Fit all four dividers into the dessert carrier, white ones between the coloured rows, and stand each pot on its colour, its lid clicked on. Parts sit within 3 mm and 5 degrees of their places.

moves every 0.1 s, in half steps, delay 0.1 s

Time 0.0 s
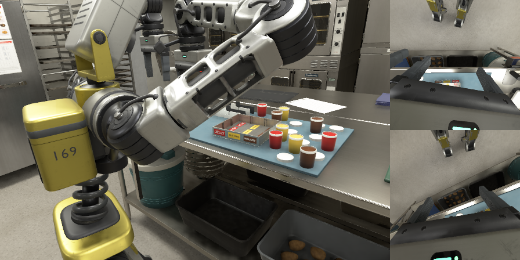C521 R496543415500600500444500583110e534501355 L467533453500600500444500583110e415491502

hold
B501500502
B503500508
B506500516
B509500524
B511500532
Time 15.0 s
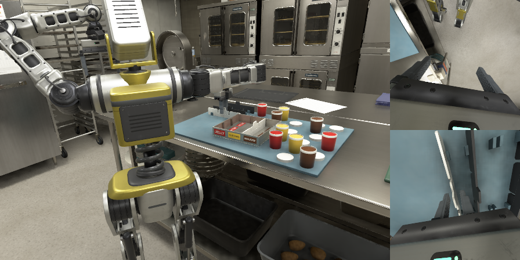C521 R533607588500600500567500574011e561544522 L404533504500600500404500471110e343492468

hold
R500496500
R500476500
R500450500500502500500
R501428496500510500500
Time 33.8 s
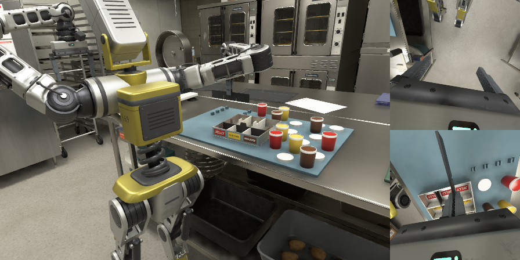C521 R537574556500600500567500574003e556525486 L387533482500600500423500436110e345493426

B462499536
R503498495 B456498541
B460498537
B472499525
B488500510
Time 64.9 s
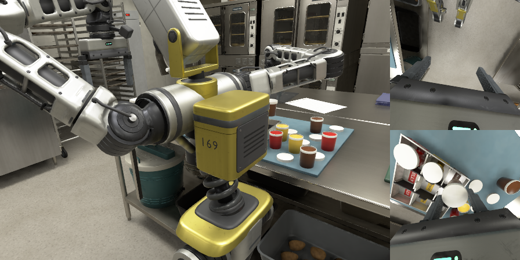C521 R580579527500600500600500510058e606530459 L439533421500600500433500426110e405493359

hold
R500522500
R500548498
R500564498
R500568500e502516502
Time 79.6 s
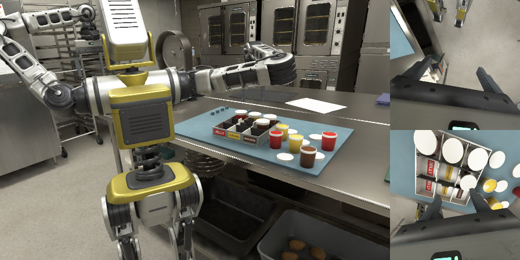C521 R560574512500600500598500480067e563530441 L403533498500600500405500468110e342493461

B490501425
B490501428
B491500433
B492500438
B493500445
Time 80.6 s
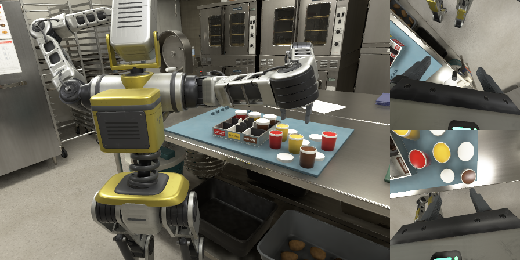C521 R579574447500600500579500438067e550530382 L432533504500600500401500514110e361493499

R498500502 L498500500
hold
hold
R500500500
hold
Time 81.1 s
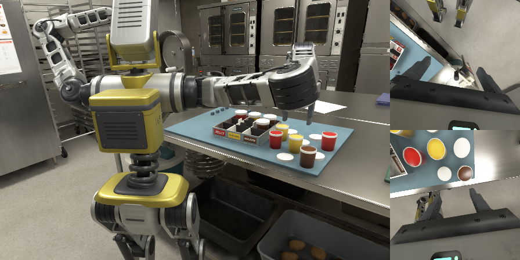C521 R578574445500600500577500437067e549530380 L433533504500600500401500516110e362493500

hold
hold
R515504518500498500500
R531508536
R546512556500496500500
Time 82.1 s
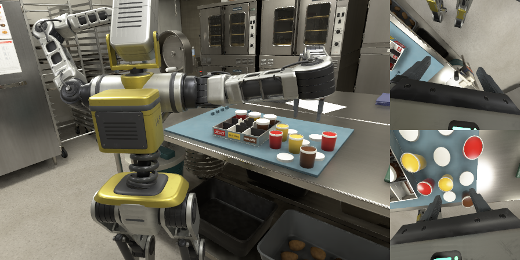C521 R597578467499600500581500441067e568530399 L433533504500600500401500516110e362493500

R565514580502494500500e544528589
R565516580502494500500
R565516578502494498500
R563518576500494498500
R553530565500496498500
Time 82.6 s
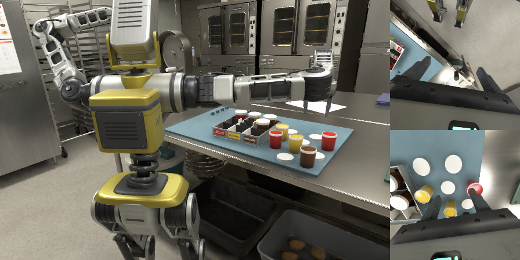C521 R616583489499600500584501446067e580539424 L433533504500600500401500516110e362493500

R541544549500496498500
R524548525502496498500
R509546507502496498500
R504526497
hold
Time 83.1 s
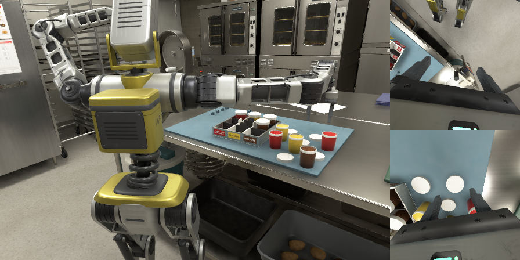C521 R623594498499600500586501449067e582545439 L433533504500600500401500516110e362493500

R500500500
hold
R500504498
R500518500
R500538502
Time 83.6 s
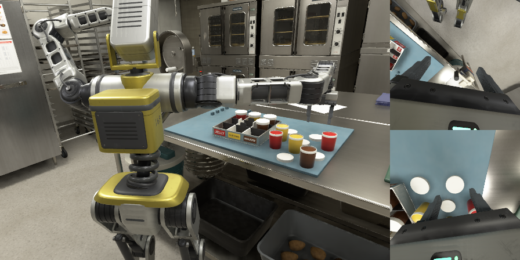C521 R623595498500600500586500449067e582545438 L433533504500600500401500516110e362493500

R500560502
R500572500
R500562500
R500542500
R500522500
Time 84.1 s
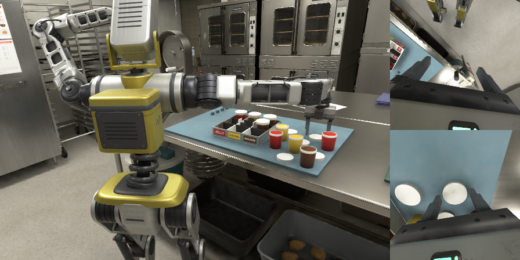C521 R623611498500600500586500449067e582548439 L433533504500600500401500516110e362493500

hold
hold
R500498500500500500460
R500500500500500500460
R500500500500500500490
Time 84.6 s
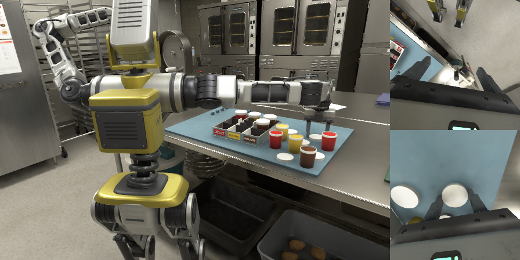C521 R623613498500600500586500449058e582548440 L433533504500600500401500516110e362493500

R500500500500500500490
R500496500500500500490
R500478500
R500454498
R499428492
R500412482
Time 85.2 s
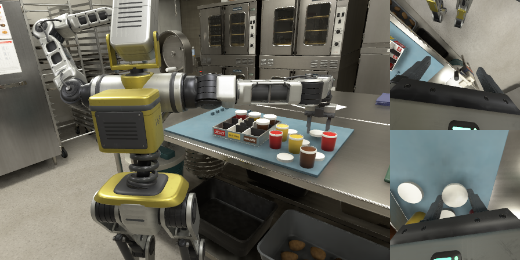C521 R623606498500600500586500449058e582547439 L433533504500600500401500516110e362493500

R501416460
R498434438
R497462418
R498488409e483464422
R498506426
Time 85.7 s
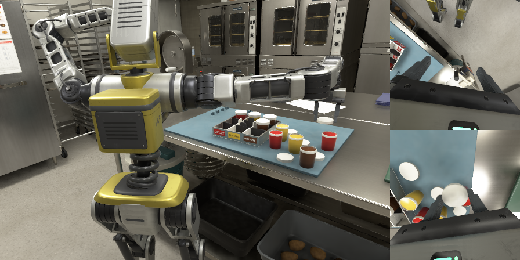C521 R622589481500600500586500449058e580539426 L433533504500600500401500516110e362493500

R500514452
R501510476
hold
hold
R500500500
R500504500
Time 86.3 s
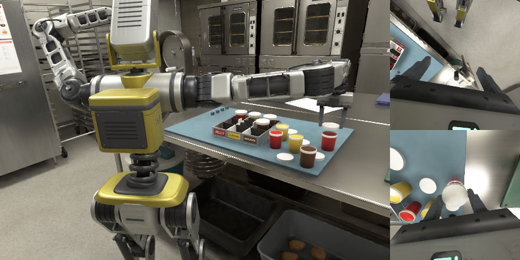C521 R622590472500600500586500449058e577534416 L433533504500600500401500516110e362493500

R500518500
R500534500
R502534500
R502528498
R500524498
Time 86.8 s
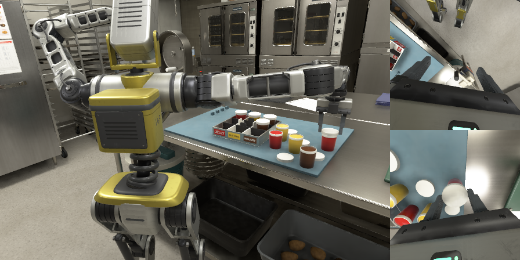C521 R622597472500600500586500449058e577535416 L433533504500600500401500516110e362493500

R500522500
R500522500
hold
hold
R500496500498498500500
R496468503498494500500
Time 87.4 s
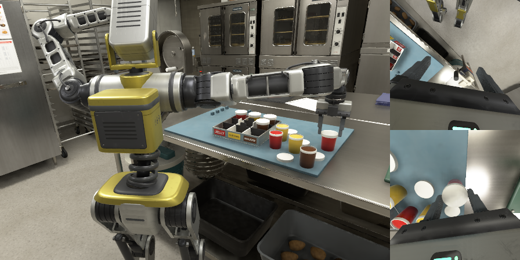C521 R622598472500600501586500449058e577534416 L432533504500600500401500516110e362493500

R484432514500488500500
R463414527500482500500
R445424540500480500500
R431444554500480500500
R421462559500480500500e509516525
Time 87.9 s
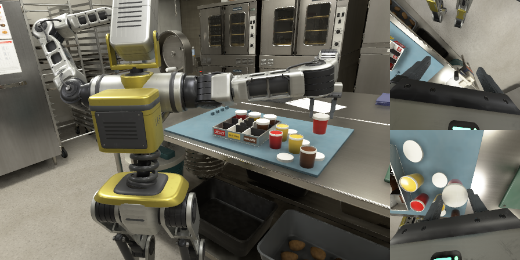C521 R613581479500600500593500462058e577534416 L433533504500600500401500516110e362493500

R418476562500478502500
R416486564500478502500
R414492564500480502500
R414496564500480500500
R416498564500480500500
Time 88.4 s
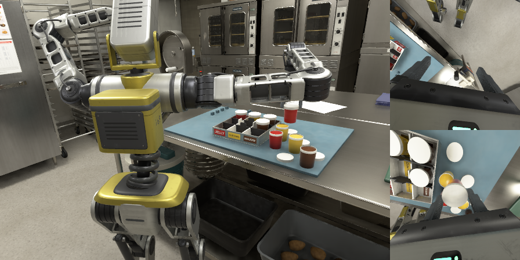C521 R590576497500600500598500482058e580539426 L433533504500600500401500516110e362493500

R416500566500480502500
R414500566500478502500
R414500564500478500500e495524585
R414500564500480500500e489516586
R414500564500480500500e484508587
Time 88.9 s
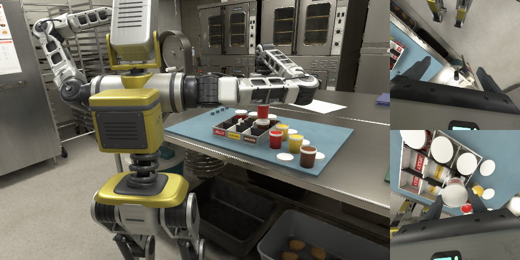C521 R566576515500600500600500502058e581547448 L433533504500600500401500516110e362493500

R414500564500478502500e479496584
R416502564500478502500e476480578
R419506559502480500500e473474572
R436510547502484500500e479478553
R458514532500490500500e485486536
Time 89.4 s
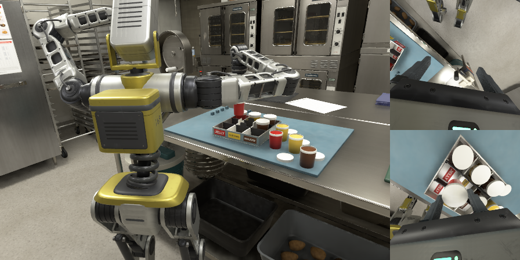C521 R543577533500600500598500522058e575545470 L433533504500600500401500516110e362493500

R480510515500494502500e492494517
Re499500504
hold
hold
hold
hold
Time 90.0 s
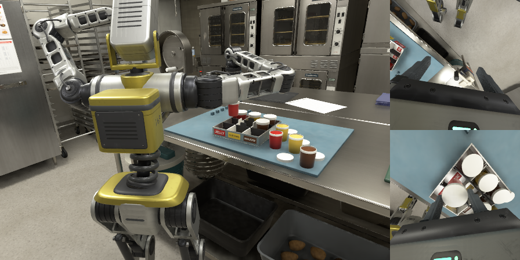C521 R539578536500600500597500526058e573543475 L433533504500600500401500516110e362493500

R500522500
R498548500
R500564500
R500568500
R500556500
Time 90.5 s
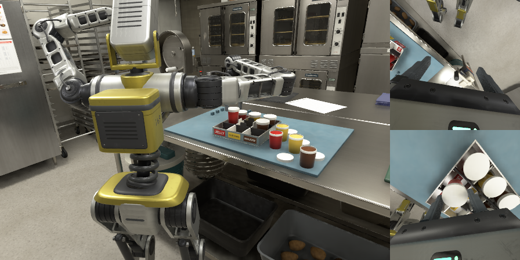C521 R539590536500600500597500526058e574546474 L433533504500600500401500516110e362493500

R500536500
R500516500
R500504500500500500510
R500502500500500500509
hold
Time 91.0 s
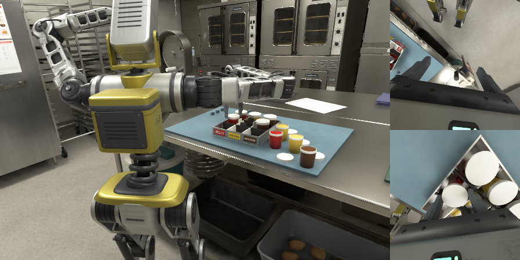C521 R539596536500600500597500526068e574549473 L433533504500600500401500516110e362493500

hold
R500496500
R500482500
R506468497
R533470489500502500500
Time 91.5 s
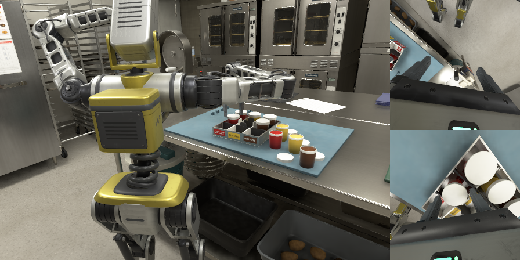C521 R539594536500600500597500526067e574549473 L433533504500600500401500516110e362493500

R562482482500506500500
R586492476500508500500
R597498473500508500500
R599500470500506500500
R599500470500508498500
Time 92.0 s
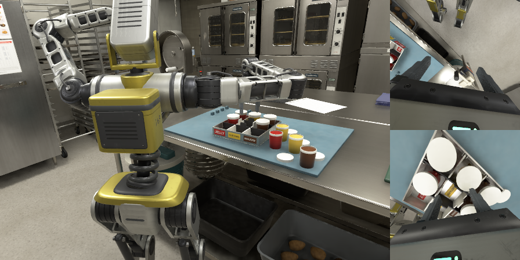C521 R560590530499600500598501520067e578547462 L433533504500600500401500516110e362493500

R601500470500508498500
R601500470500508500500
R601500470500508500500
R599500472500508498500
R589502474500506498500
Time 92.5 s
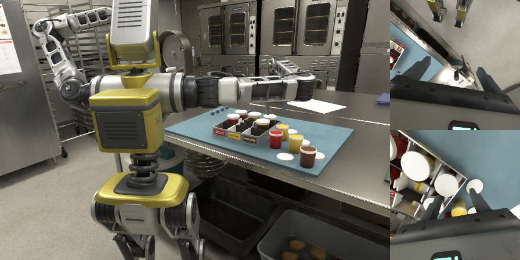C521 R588590521499600500599501513067e581546450 L433533504500600500401500516110e362493500

R576506478500504500500
R547516488
R520524495
R504518497
hold
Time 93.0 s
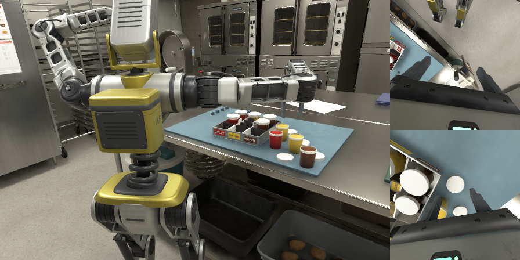C521 R602594517499600500599501510067e581546448 L433533504500600500401500516110e362493500

R500500500
hold
R500504502
R500520502
R500540500
R500560500
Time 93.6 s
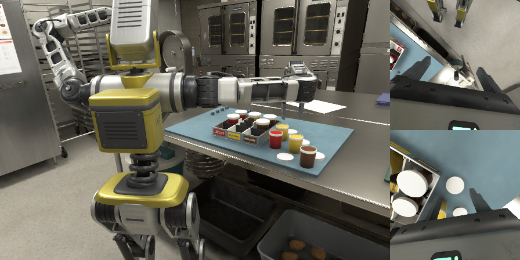C521 R602596517500600500599500510067e581546448 L433533504500600500401500516110e362493500

R500572500e500506500
R500562500
R500540500
R500522500
hold
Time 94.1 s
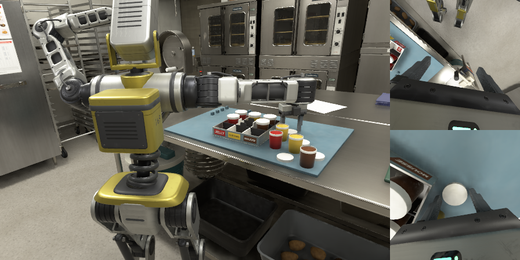C521 R602612517500600500599500510067e581548448 L433533504500600500401500516110e362493500

hold
R498500498500500500460
R500500498500502500460
R500500500500502500460
R500500500500500500490
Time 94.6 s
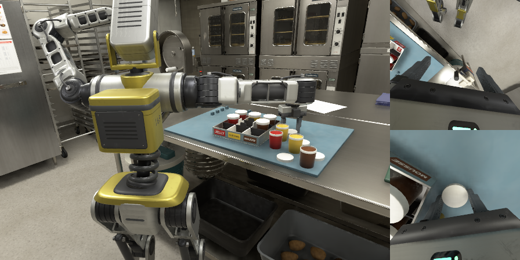C521 R602613517500600500600500509058e581549448 L433533504500600500401500516110e362493500

R500496500500498500490
R500478500500500500490
R500456500
R495432497
R490416489
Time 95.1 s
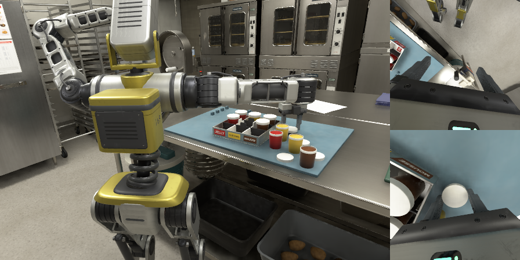C521 R602608517500600500600500509058e581548448 L433533504500600500401500516110e362493500

R479416477
R467430462
R452458446
R443486437
R453506448
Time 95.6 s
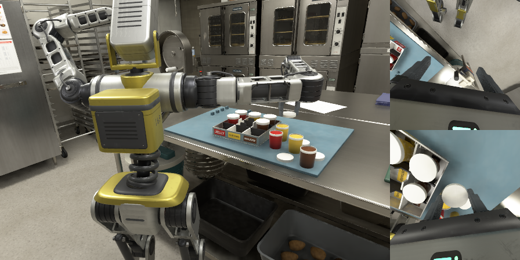C521 R594589508500600501600500509058e582543438 L433533504500600500401500516110e362493500

R467514466
R483512482
hold
hold
hold
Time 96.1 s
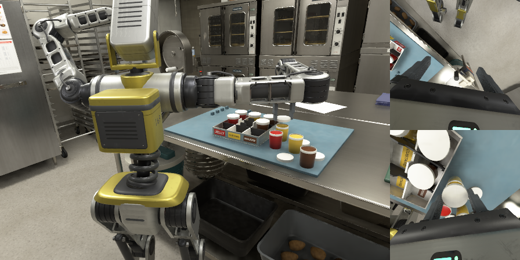C521 R586590500500600500600500509058e581541428 L433533504500600500401500516110e362493500

R500520502
R498536502
R498536500
R500530500
R500524500
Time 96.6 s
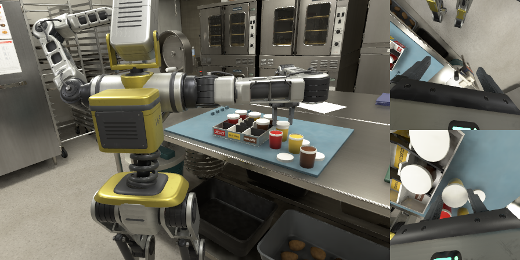C521 R586597500500600500600500509058e581542428 L433533504500600500401500516110e362493500

R500522500
hold
R500518498
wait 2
R500498498
R500474498
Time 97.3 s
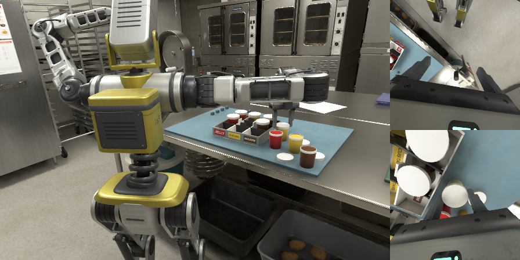C521 R586598500500600501600500509058e581542428 L432533504500600500401500516110e362493500

R500436500
R496410503
R489416510
R476434517
R452456535
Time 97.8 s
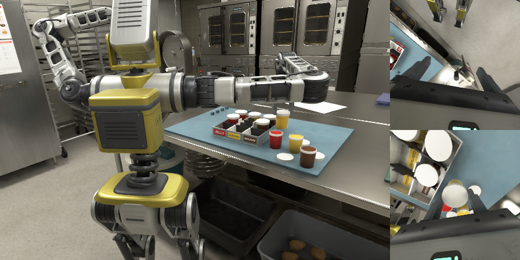C521 R585582501500600500600500509058e581541430 L433533504500600500401500516110e362493500

R430476550
R421490555e501502566 Le502500500
R419498555
R421502555
R424506553
